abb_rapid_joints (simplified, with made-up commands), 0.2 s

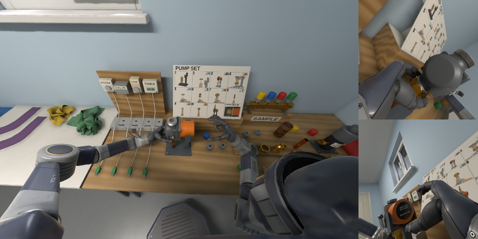R joints 90 12 -54 70 126 -91 -52, 422 -264 201, 27 96 0, 68 -19 71, 89, tips 15 -5 124, 24 99 125, 6 98 126, -10 40 66, -21 39 59. L joints 17 63 -127 47 35 62 127, 475 -76 133, -55 -84 0, -84 55 0, 54, tips 15 -12 124, 24 -81 125, 6 -81 126, -10 -40 66, -21 -39 60. Torso joints 685. Base. Head -14 49. Camera 110 -20 693, 64 -16 -75, -25 -97 0
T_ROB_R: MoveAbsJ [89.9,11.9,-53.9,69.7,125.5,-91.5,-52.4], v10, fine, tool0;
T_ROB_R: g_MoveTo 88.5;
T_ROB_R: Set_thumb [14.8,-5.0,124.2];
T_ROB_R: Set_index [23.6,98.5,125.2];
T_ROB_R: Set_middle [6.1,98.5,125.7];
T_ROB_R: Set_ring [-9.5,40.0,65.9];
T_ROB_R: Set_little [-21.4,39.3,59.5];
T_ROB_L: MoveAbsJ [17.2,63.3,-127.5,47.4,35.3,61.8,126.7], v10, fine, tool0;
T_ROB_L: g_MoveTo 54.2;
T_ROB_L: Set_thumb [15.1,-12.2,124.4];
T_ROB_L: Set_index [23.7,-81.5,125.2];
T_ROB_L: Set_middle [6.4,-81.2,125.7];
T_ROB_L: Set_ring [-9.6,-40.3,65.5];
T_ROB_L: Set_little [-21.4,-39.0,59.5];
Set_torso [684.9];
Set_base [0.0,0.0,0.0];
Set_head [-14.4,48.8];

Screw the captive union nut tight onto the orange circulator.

T_ROB_R: MoveAbsJ [90.0,11.7,-53.9,69.8,125.4,-91.6,-52.4], v10, fine, tool0;
T_ROB_R: g_MoveTo 88.4;
T_ROB_R: Set_thumb [14.7,-5.4,123.9];
T_ROB_R: Set_index [23.5,98.5,125.2];
T_ROB_R: Set_middle [6.0,98.3,125.7];
T_ROB_R: Set_ring [-9.6,39.9,65.9];
T_ROB_R: Set_little [-21.1,39.1,59.4];
T_ROB_L: MoveAbsJ [20.8,62.1,-125.0,51.9,33.9,56.9,124.7], v100, fine, tool0;
T_ROB_L: g_MoveTo 39.2;
T_ROB_L: Set_thumb [15.1,-17.7,123.9];
T_ROB_L: Set_index [23.5,-79.0,125.0];
T_ROB_L: Set_middle [6.4,-79.0,125.4];
T_ROB_L: Set_ring [-9.6,-40.3,65.7];
T_ROB_L: Set_little [-21.3,-39.1,59.7];
